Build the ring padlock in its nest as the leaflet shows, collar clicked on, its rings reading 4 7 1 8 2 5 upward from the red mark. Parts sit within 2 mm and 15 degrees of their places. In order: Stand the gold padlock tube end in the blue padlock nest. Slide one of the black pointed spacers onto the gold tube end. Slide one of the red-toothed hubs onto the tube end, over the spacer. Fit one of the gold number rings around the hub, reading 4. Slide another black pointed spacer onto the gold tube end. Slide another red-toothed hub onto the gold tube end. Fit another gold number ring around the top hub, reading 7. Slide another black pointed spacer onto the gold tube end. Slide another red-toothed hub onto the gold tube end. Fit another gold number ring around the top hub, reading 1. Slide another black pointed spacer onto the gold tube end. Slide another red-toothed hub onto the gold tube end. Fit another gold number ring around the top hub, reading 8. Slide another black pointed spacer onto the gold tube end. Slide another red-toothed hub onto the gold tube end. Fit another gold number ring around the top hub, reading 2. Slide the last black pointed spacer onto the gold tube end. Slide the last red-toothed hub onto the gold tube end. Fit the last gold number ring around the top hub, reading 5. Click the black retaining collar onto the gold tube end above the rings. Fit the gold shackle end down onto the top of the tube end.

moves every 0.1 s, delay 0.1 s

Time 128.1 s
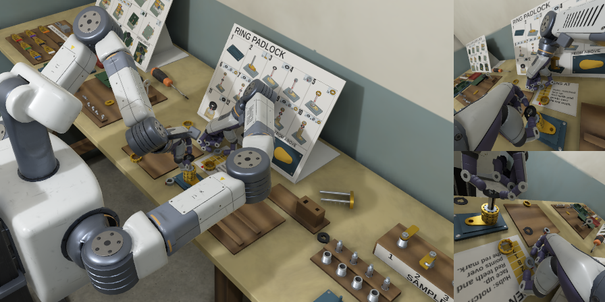C541 R498737530496599485403500526018t517524607i517570608m506544574r490540566l479540560e515688455 L479718501527596507489511401014t518474607i517434608m506456567r490459560l478460555e425646539

Ri501495500 L501513501493502509500
R500501500t500502500i500494500 L501515501496501505500
Ri500495500 L500515500
Rt500502500i500495500 L500512500t499499499i500503499
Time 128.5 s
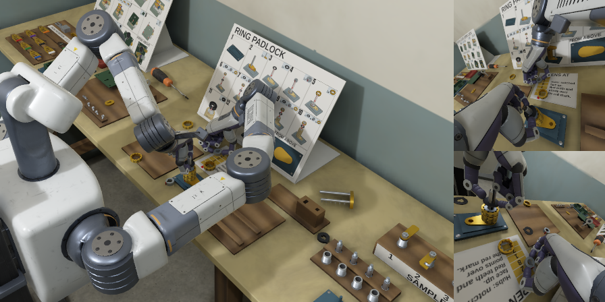C541 R498737530496599485403500526011t517528607i518563608m506544574r490540566l479540560e515689455 L479723501519598500486503401014t518474607i517434608m506456567r490459560l478460555e425651541

Rt500500499i500499499 L500507500i500501500
Rt501503498i501497498m500500497r500500497l500500498 Lt500501500i500499500
Lt500504501i500497500
Rt501505498i501495498m500500497r500500497l501500497 Lt500506502i499494500
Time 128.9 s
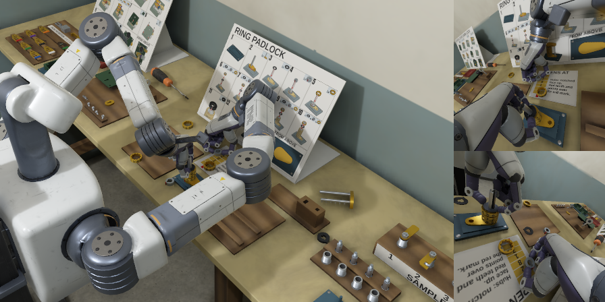C541 R498737530496599485403500526010t518528606i518562608m506544572r490540565l479540558e515689455 L479725501519598500486503401014t517474607i517434608m506456567r490459560l478460555e426652541

Rt500504499i501494498m500500497r500500497 Lt499506500i499493499m500501503r500500502l500500502
Rm500500497r500500497l501501498 Lt499503499m500501505r500500503l501502503
Rm500500497r500500497l500500498 Lm500500505
Rm500500497r500500497l500500498 Lt500500499m500500504r500500502l501501503
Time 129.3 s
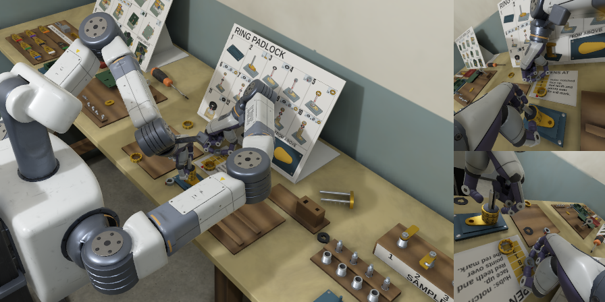C541 R498737530496599485403500526009t518529607i518563608m506544568r490540561l479540555e515688455 L479725501519598500486503401024t516480607i516426608m506457572r490459563l479461557e426652541

Lr500500502
Rm500500497r500501497l500501498 L500498500r500500502
L500489500e495492499
L500477501t500502500i500498500r500501501e490487499
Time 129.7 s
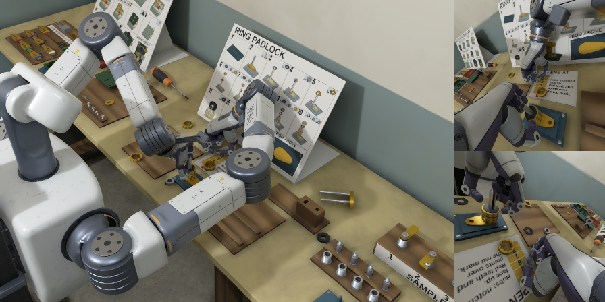C541 R498737530496599485403500526009t518529607i518563608m506544565r490540558l479540553e515688455 L479725501519598500486503401024t516480606i516426607m506457574r490459565l479461559e426651541

Rm500501498r500501499l500501498 L498466503e483483501
R500499500 L496461506500501500500r500501501e478484504
R500492500 L495471509500507500500e475490511
R499483499r499501499 L493485511500515501500
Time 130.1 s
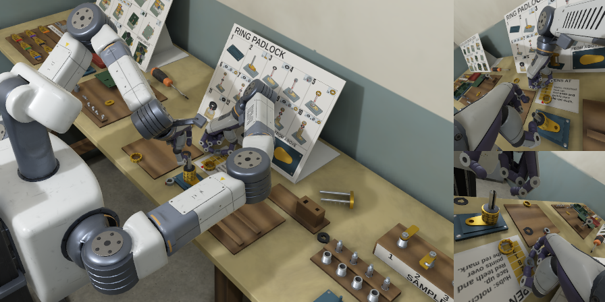C541 R498737530496599485403500526009t518529607i518562608m506545563r490541557l478542551e515688455 L478711503519598500485503401027t517482606i516424608m506457574r490460566l479461559e420646542

R497472495 L490497517499523501500
R495467491500501500500e506480489 L486500523499529501500
R495473491500507500500e510481483 L481503530500535501500
R495484493499515500500 L479504533500538501500
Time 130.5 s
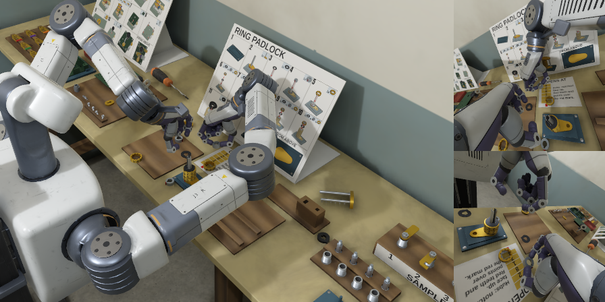C541 R496725527496599486404500528009t518529607i518562608m506545563r490542556l478542551e517681451 L473710511516598493449502414027t517482606i516424608m506457574r490460566l479461559e400651557

R497492493499524501500 L480505536500541501500
R498493494500530501500 L484505537500541501500e424544525
R498493492500535500500 L488506537501540501500e435540514
R496492490500538500500e515477456 L492507536501540501500e450535507
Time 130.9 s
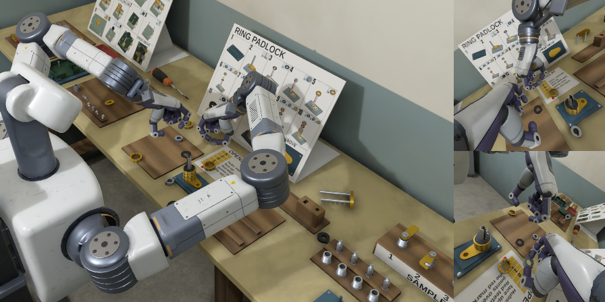C541 R495722525491599487422501562009t518529607i518562608m506545563r490542556l478542551e524677438 L466712525508599486411500453027t517482606i516424608m506457574r490460566l479461559e371668568

R495493488500539500500e510472456 L497510537501539500500e466533505
R494492487501539501500e504465459 L502511539500538500500e482526504
R494491486501539500500 L507513541500538500500e499525505
R493490485500540500500 L512514542500539500500e516527507
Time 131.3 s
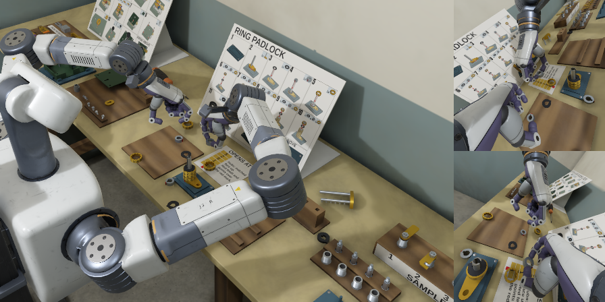C541 R492719520486599494464500593009t518529607i518562608m506545563r490542556l478542551e526664421 L466716540499599484400500504027t517482606i516424608m506457574r490460566l479461559e363679570

R492490485500540500500 L514516540501538499500e527524507
R492491485500540501500 L516516539501537499500e537518505
R491491486500539501500 L514514533501533499500e538509502
R491491485500540500500 L512511525500528500500e538509501
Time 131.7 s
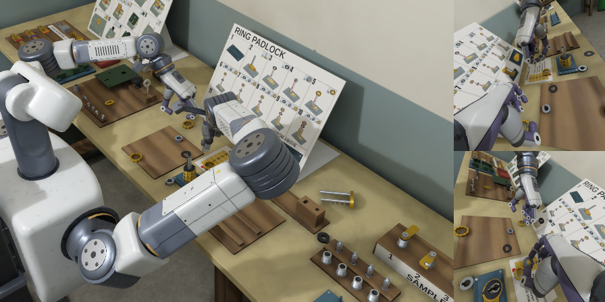C541 R489716515484599502516500599009t518529607i518562608m506545563r490542556l478542551e513639414 L471722555492599486414500550027t517482606i516424608m506457574r490460566l479461559e375687572

R492490485500541500500e436441504 L509510519501523500500e532506500
R491490484500542500500e455463504 L506514516501517500500e525506499
R491492484500543500500e480489503 L505519514501510500500
R492490485500543500500e494498508 L506522509
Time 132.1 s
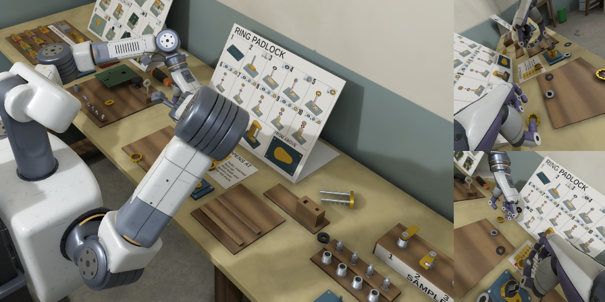C541 R486712509488599510566500575009t518529607i518562608m506545563r490542556l478542551e495623415 L474727562489599488428501570027t517482606i516424608m506457574r490460566l479461559e385689571

R492490486500544500500e498502515 L503521505
R491492488500544500500e499505523 L500512502
R491494489499543500500e503511530 L499504501
R493496491499542501500e503512533
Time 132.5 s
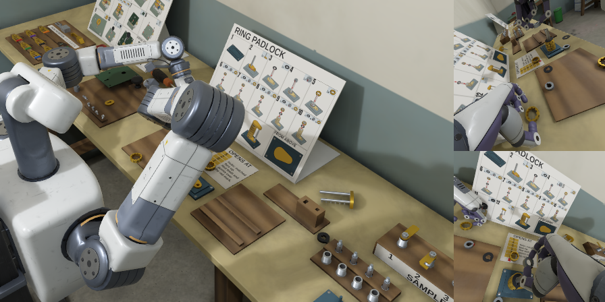C541 R483709504497599516596499527009t518529607i518562608m506545563r490542556l478542551e494625423 L474733563489599489429500570027t517482606i516424608m506457574r490460566l479461559e386692571

R494497492499539501500e493507531
R495498494499535501500e484500526
R494499494499529501500 L499500500500501500500
R493502490499521500500
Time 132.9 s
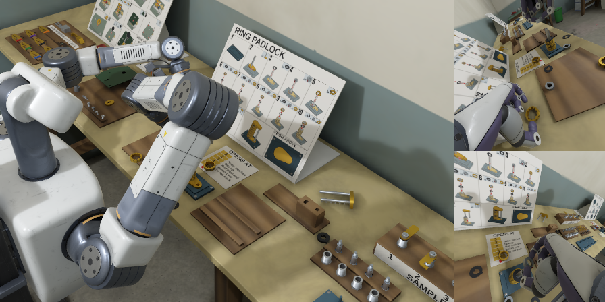C541 R482708501504599516598500479009t518529607i518562608m506545563r490542556l478542551e490626432 L474733563489599489429500571027t517482606i516424608m506457574r490460566l479461559e386691571

R492507487499513500500
R494514489
R496517494
R499512498
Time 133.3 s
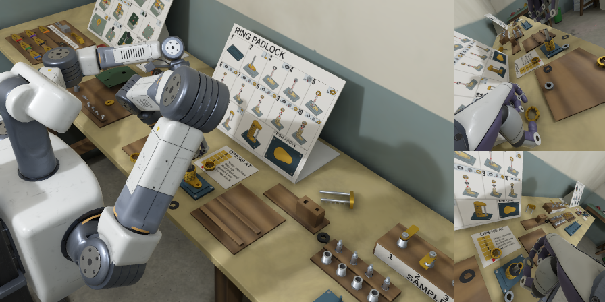C541 R479712497506599515595499468009t518529607i518562608m506545563r490542556l478542551e488626435 L474733563489599489429500571027t517482606i516424608m506457574r490460566l479461559e386691571

hold
R500500500
hold
hold
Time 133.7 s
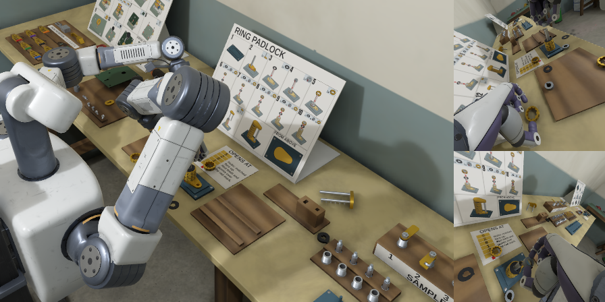C541 R479714497505599515595500468009t518529607i518562608m506545563r490542556l478542551e488626436 L474733563489599489429500571027t517482606i516424608m506457574r490460566l479461559e386691571

R500501502499501501500 L501501500
R500501504498501501500
R500502506497501500500 L501502500
R500502507496501500500 L500502500
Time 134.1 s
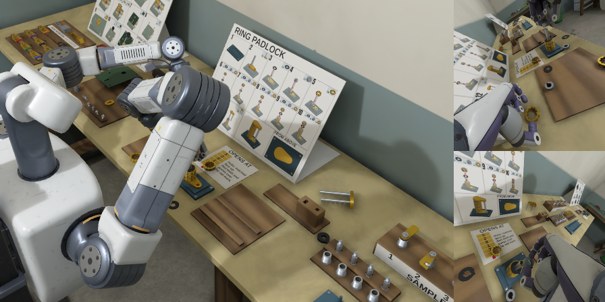C541 R479714498505599512594500467009t518529607i518562608m506545563r490542556l478542551e488627438 L475733563489599489429500571027t517482606i516424608m506457574r490460566l479461559e387692571

R499502507496502500500 L500503500500499500500
R500502506 L500503500
R500504503 L500505500
R501505501499500500500 L500505500
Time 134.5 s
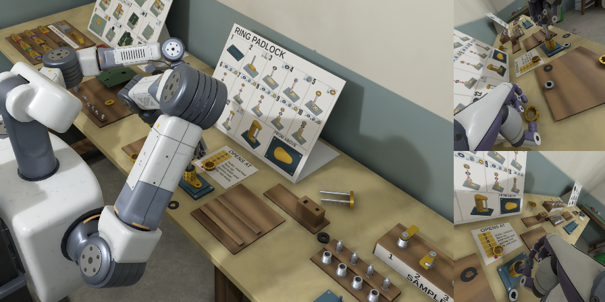C541 R479715500505600509594498465009t518529607i518562608m506545563r490542556l478542551e487629441 L475734563489599489429500570027t517482606i516424608m506457574r490460566l479461559e386692571

R500504500 L501506499
R500504500 L501506500
R500504500 L500506500
R500504500 L500505500
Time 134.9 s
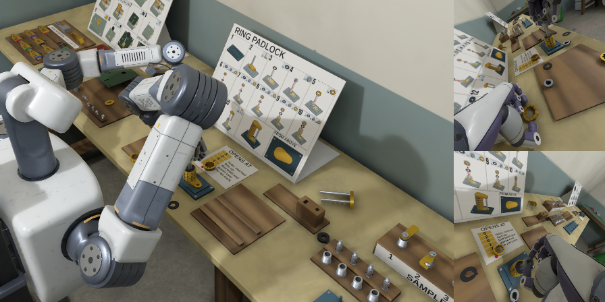C541 R479717500505600508594498465009t518529607i518562608m506545563r490542556l478542551e487629442 L475737563489599489429500570027t517482606i516424608m506457574r490460566l479461559e386693571

R500504500 L500504500
R500504500 L500503500
hold
hold
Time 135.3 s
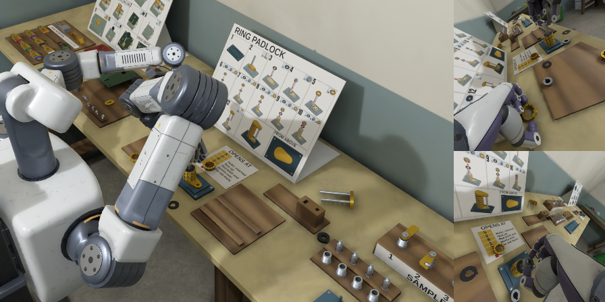C541 R479718500505600508594498465009t518529607i518562608m506545563r490542556l478542551e487630443 L475738563489599489429500570027t517482606i516424608m506457574r490460566l479461559e386694571

hold
R500504500502500499500t499504498i501493497r500501500 Lt500495500i500505500
R499508499504500498500t499505497i501492496e504504501
R499511499504500498500e507508504 Li500505500
R500512500e510510505 Li500505500
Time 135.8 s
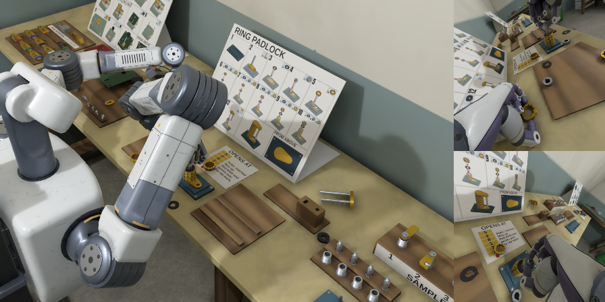C541 R479720500507599511594498465009t517529607i518562608m506545563r490543556l478542551e489631444 L475738563489599489429500570021t516478606i517428608m506457574r490460566l479461559e386694571

R501511500e510510506 Li500505500
R500509500t500504498i501494498e509510506 Lt500503500i500501500
R500505500t500501499i500498499e506506503 Lt500500499i500501499m500500499r500500499
Rt500499500i500501500 Lt500497499i500503498m500500497r500500497l500500498
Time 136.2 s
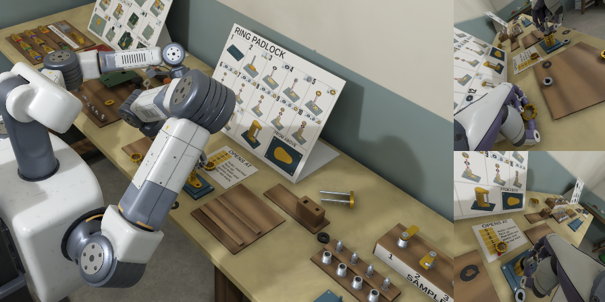C541 R479724500507599512594498465009t517529607i518562608m506545563r490543556l478542551e492635446 L475738563489599489429500570020t516479606i517431608m506457574r490460566l479461559e386694571

Rt500496500i500503500 Lt500495499i501505498l501500497
Rt499494501i499505499 Lm500500497r500500497
Rt499492500i499508499m500499505r500498503l500498504 Lt500495499i501507498m500500497r500500497l501499497
Rt499497499i499506499m500499506r500500504l500499504 Lt501494499m500500497r500500497
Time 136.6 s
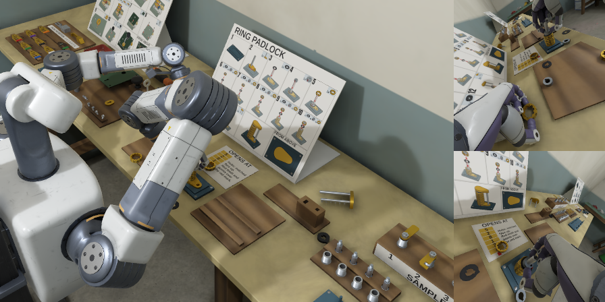C541 R479724500507599512594498465016t517524608i517567608m506545563r490543556l478542551e492635446 L475738563489599489429500570017t516477606i517433607m506457570r490460563l479461556e386694571

Rt500500499i500503500m500500506r500499503l501497504 Li501507498m500500497r500500497l500500498
Rm500500506r500499506l501499504 Lm500500497r500499497l500500498
Ri500499500m500500505l501499504 Lm500500497l500500498
R500498500r500499504
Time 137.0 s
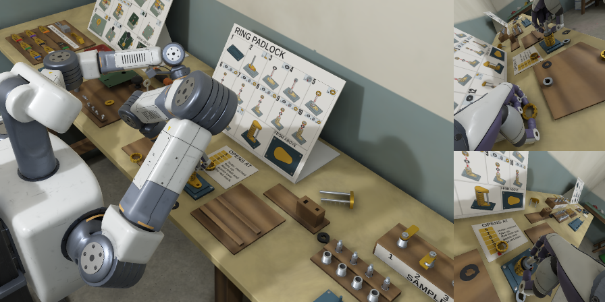C541 R479724500507599512594498465020t517523607i517571608m506544571r490541562l479539557e492635446 L475738563489599489429500570017t517476607i517432607m506457567r490460559l479460553e386694571

R500489500m500500502r500500502 Lt500495498m500499497r500499498l500499498
R500478500t500498500i500502500l500500501
R503467498r500500501
R506463496500499500500 L500500499m500499499r499499499l500499499
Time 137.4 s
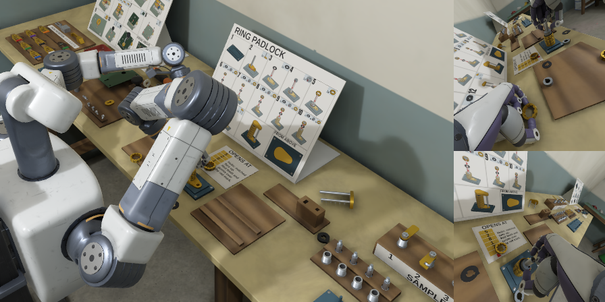C541 R479719500507599512594498465020t517522607i517571607m506544574r490541565l479539559e492632442 L475738563489599489429500570017t517476607i517432608m506456563r490459557l479459551e386694571

R508472495501493500500 L500493499
R508486496501486500500 L501486497
R509496495500478500500 L501480491500498500500
R511498494500472500500 L501479482500495500500
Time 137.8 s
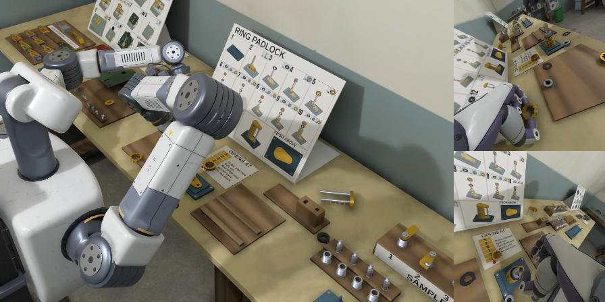C541 R482709499506599513596498474022t517521607i517573607m506544574r490541566l479539559e495630435 L475735563489599489429500570017t517476607i517432608m506455563r490458556l478459551e386693571

R516499491500466501500e530507457 L502480469500491500500e489487501
R520499488500463501500 L504480457500488500500
R523500487501461501500 L504481447500486500500
R523500487501459500500 L504479441500484500500
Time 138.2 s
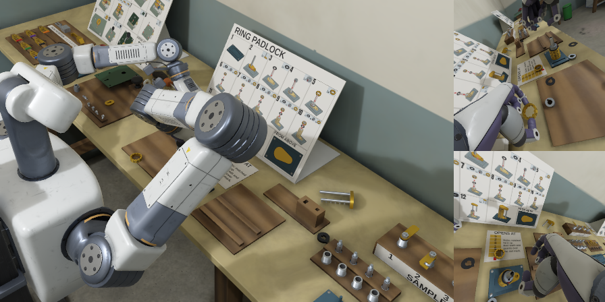C541 R488709495498599514597499523022t517521607i517573607m506544574r490541566l479539559e510635413 L476727549490599488420500560017t517476607i517432608m506455563r490458556l478459551e382687571

R523501488501459500500e533535437 L504479438500483500500
R522500488500460500500e527538440 L504478438499483500500e504475497
R522500488500460501500e521540444 L504478439499483499500e510471495
R522500488500459501500 L504479441499484499500e514469493
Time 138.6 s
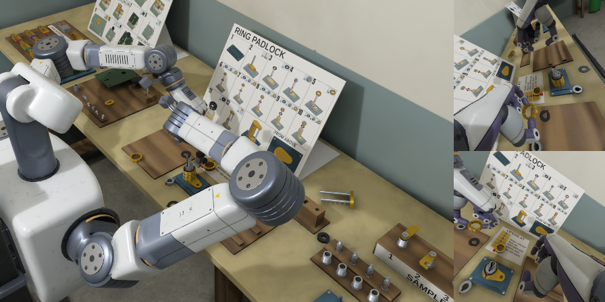C541 R497709490490599511571499570022t517521607i517573607m506544574r490541566l479539559e521650390 L478718525493599486409500541017t517476607i517432608m506455563r490458556l478459551e384678570

R523500488500460501500 L503483448499484500500
R522500489500460500500 L502487457499485500500
R522500490500460500500 L502496468499490500500
R521500490500460500500 L502505476499495500500
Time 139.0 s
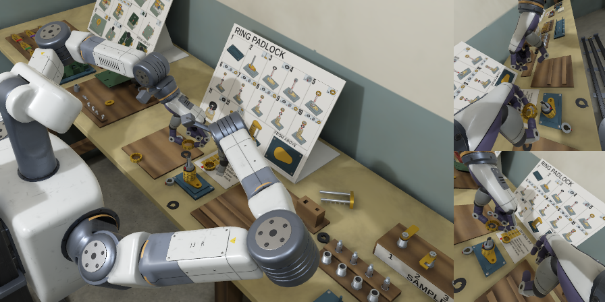C541 R505709485485599504525500597022t517521607i517573607m506544574r490541566l479539559e526664378 L479712506497599485402500522017t517476607i517432608m506455563r490458556l478459551e390668567

R518500492500462500500 L501515487
R513501494500465500500e507515509 L500519495
R508501496500470500500e506509513 L499519500
R506500497500476500500e505506513 L500515501500500500500
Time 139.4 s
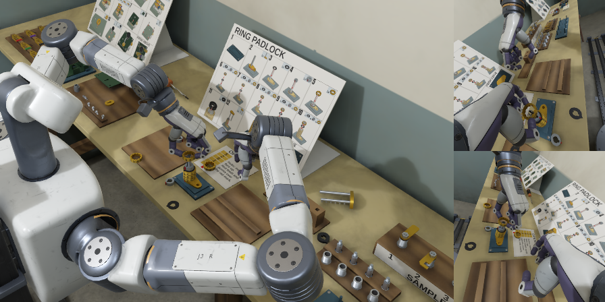C541 R512709482485599496476500597022t517521607i517573607m506544574r490541566l479539559e529671380 L479718501497599484402500519017t517476607i517432608m506455563r490458556l478459551e393670567

R508502496500484500500 L500509500
R512504493500492500500 L500504499
R510503494
hold
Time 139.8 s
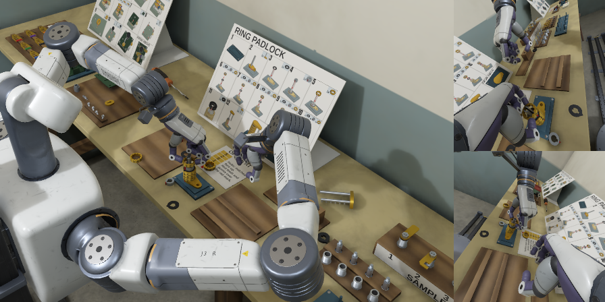C541 R516710480485599493457500590022t517521607i517573607m506544574r490541566l479539559e530674382 L479721501497599484402500519017t517476607i517432608m506455563r490458556l478459551e393671567

hold
hold
hold
hold
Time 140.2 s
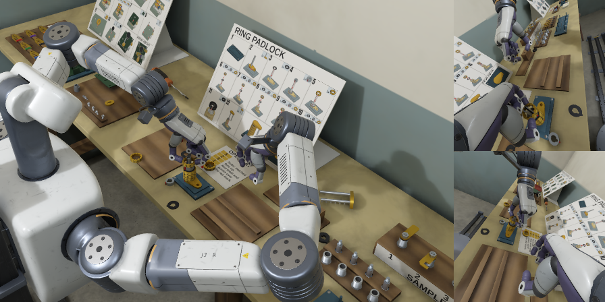C541 R516710479486599493457500591022t517521607i517573607m506544574r490541566l479539559e530674382 L479721501497599484402500519017t517476607i517432608m506455563r490458556l478459551e393671567

L500502501502495500500
L500504502503491499500
L500505501502492499500
L500504500
L500503500500499500500
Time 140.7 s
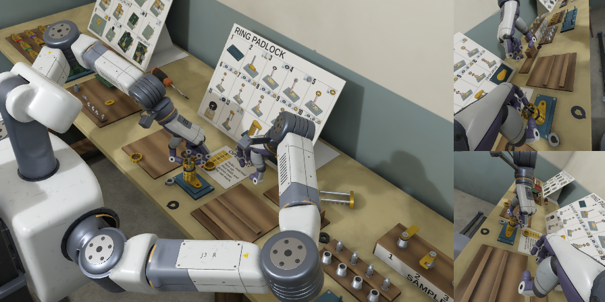C541 R516710479486599493457500591022t517521607i517573607m506544574r490541566l479539559e530673382 L480722501499599487401501511017t517476607i517432608m506455563r490458556l478459551e394670567

L500503500
L500503500
L500503500
L500504500
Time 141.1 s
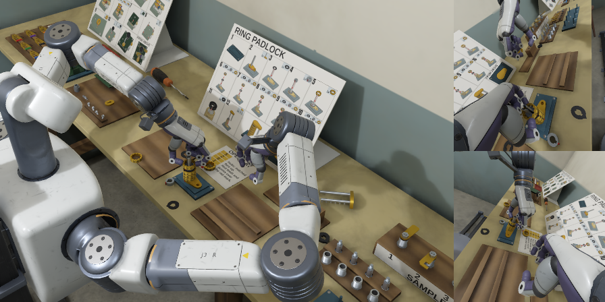C541 R516710479486599493457500591022t517521607i517573607m506544574r490541566l479539559e530673382 L480724501499599487401501510017t517476607i517432608m506455563r490458556l478459551e394670567

L500504500
hold
hold
hold
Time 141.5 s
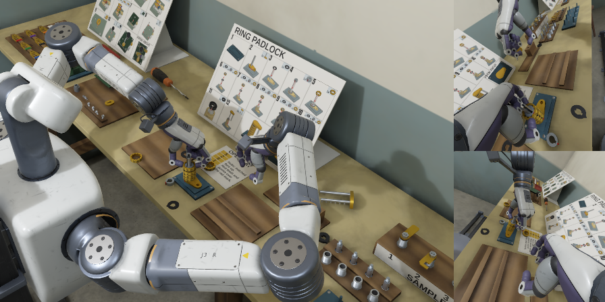C541 R516710479486599493457500591022t517521607i517573607m506544574r490541566l479539559e530673382 L480725501499599487401501510017t517476607i517432608m506455563r490458556l478459551e394671567

L500500500t500497499i501504499
Lt500499500i500501500
Lt500502500i500498500
Lt499505501i499496500
Lt498507500i499493499m500501502r500501502l500501501
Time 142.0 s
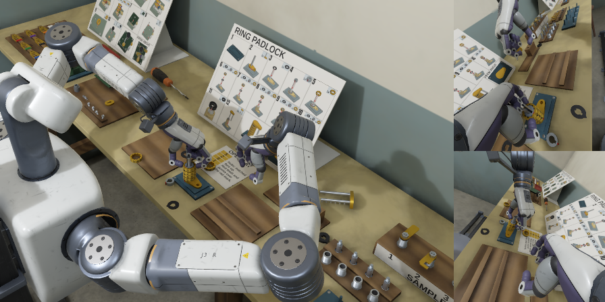C541 R516710479486599493458500591022t517521607i517573607m506544574r490541566l479539559e530674382 L480725501499599487401501510021t517478607i517430608m506455563r490458556l478459551e394671567

Lt499505499m500502506r500500504l500501503
Lt500501499m500502507r500501503l501502506
Lm500501507r500501506
Li500501500m500500506l500500502
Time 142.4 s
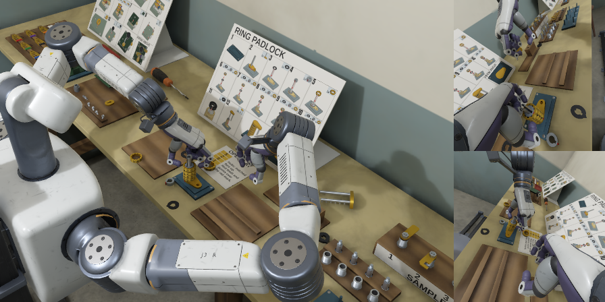C541 R516710479486599493458500591022t517521607i517573607m506544574r490541566l479539559e530674382 L480725501499599487401501510026t516482607i516424607m506457570r490459561l479461556e394671567

Li500501500r500501505l500500502
L500494500r500500502e499493498
L500484500r500500502l501501503
L499472501t500499500i500501500l501500502
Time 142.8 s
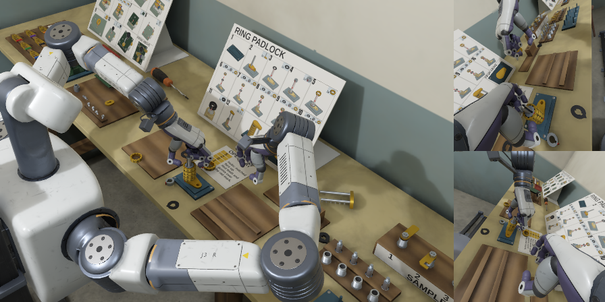C541 R516710480486599493457500591022t517521607i517573607m506544574r490541566l479539559e530673382 L480722501499599487401501510026t516482607i516425607m506457574r490460565l478461558e394668566

L498463505t500496499i500503499m500500499r500500499l501500500
R497502504500498500500 L495463513500497500500t500499500i500501500m500500501r501500500l500500501
R490504512500496500500 L492475523500490500500t500497500i500502500m500500499r500500499l500500499
R481507523500493500500 L486490536499482501500t500501500i500500501m500500501r500500501l500500501e468496503
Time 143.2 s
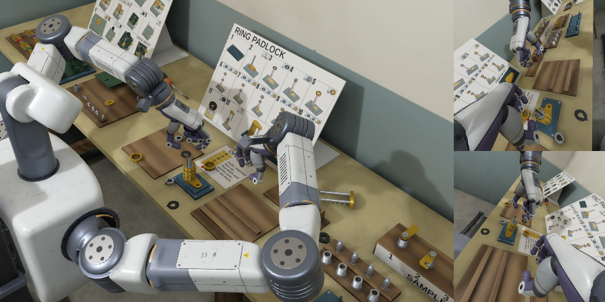C541 R515710480486599493456500590022t517521607i517573607m506544574r490541566l479539559e530674382 L478710504500599487400501507023t516480606i517427607m506457574r490460565l479461559e390665566

R473510533500490500500 L481498551499476501500t500499500i500503500m500500499r499500500l501500500e458502504
R466512540500488500500e504495548 L477499561499474500500t501499500i500502500m500500501r500500501l500500501e451508504
R460514547500486499500e501496558 L475501565500473500500t501500500e452512503
R457516551500485499500e498499565 L475501563500473500500t501499500e457512501
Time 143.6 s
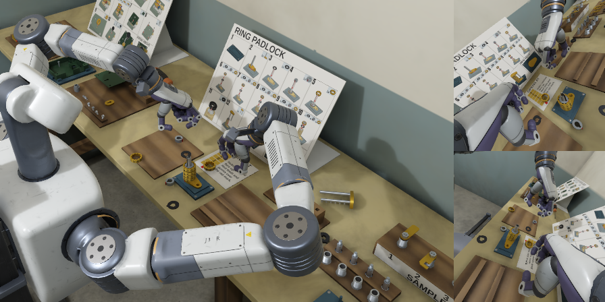C541 R504714493487599491444500583022t517521607i517573607m506544574r490541566l479539559e532673395 L471709524504599486403500476020t516478606i517429607m506457574r490460566l479461559e375666567

R455517553500483500500e494505570 L477500559500474500500t500498500i500502500m500500499l501500500e463512499
R456517553500484500500e488507570 L481500551500477500500t500495499i501505499m500500497r500500497l501499498e472510498
R457516550501484500500e483509567 L485501540500479500500t500499500i500499500m500499500r500500499l501500500e482506498
R462516544501486500500e481511559 L489501530500484500500m500500501r500500501
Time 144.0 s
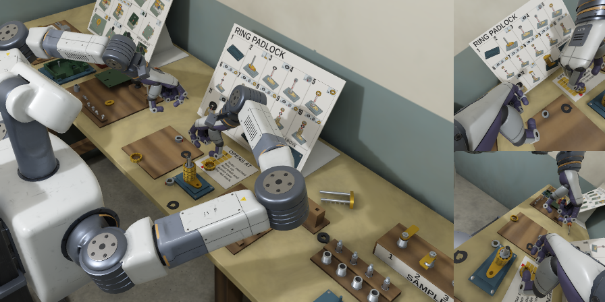C541 R487721514490599487427501569022t517521607i517573607m506544574r490541566l479539559e529673422 L463709546509599487416500445016t517476606i517432607m506457572r490460565l479461559e360670567

R469516536501488500500e481511549 L491502523500490500500i499497501
R479517525501492500500 L494503517t500501500r500500501
R488520515 L497503509
R495518506
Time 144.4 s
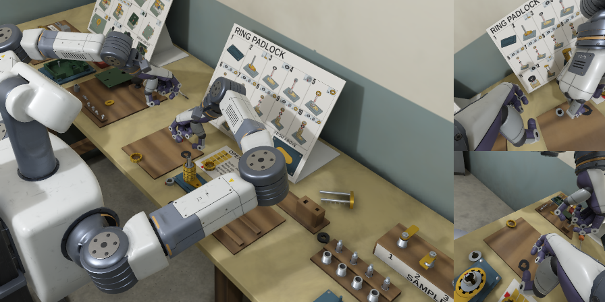C541 R475728527492599487418501557022t517521607i517573607m506544574r490541566l479539559e521679444 L459710555510599488424500435019t517477606i517429608m506457574r490460566l479461560e355673567

R499511501500500500500
hold
hold
hold
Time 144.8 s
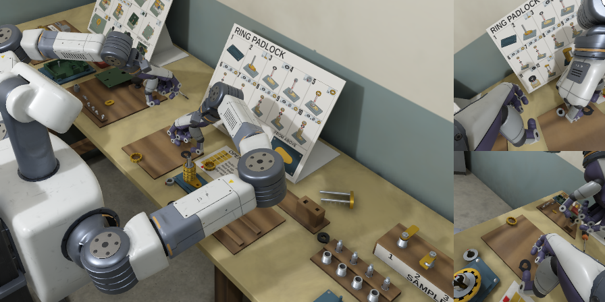C541 R475731528492599487418501557022t517521607i517573607m506544574r490541566l479539559e521681444 L459710555510599488424500435019t517477606i517429608m506457574r490460566l479461560e355673567

hold
R501502500
R500504501
R500506501
R500506500
